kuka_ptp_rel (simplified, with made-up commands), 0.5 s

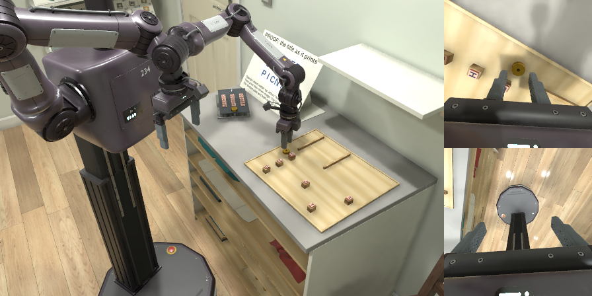R joints 160 21 -113 126 -51 55 -159, 306 -29 426, 0 0 -100, 0 -100 0, 110. L joints 42 90 -73 97 -59 -3 99, 332 511 56, 0 0 -100, -6 100 0, 36. Torso joints 819. Base. Camera 887 -610 1004, -48 62 -62, 81 59 -4

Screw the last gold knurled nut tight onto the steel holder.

L: PTP_REL {A1 -1.48, A2 -2.19, A3 -0.95, A4 -2.49, A5 2.41, A6 -0.51, A7 -0.79}
